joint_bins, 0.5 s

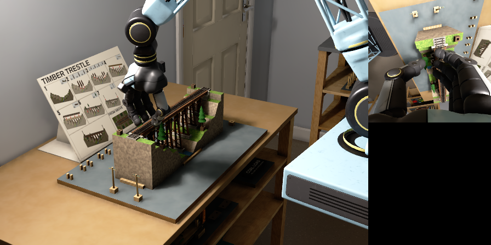R joints -14 23 6 113 -17 43 37, 637 153 225, 8 -14 -99, 99 -8 9, 19, tips 0 -22 176, 30 20 178, 0 20 178, -30 20 178. Torso joints 581. Base. Camera -278 1166 834, 56 -72 -42, -79 -61 -1

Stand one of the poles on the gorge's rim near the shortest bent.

109 137 115 112 140 139 193 32 128 128 128 128 128 128 128 128 128 128 128 128 128 128 128 128
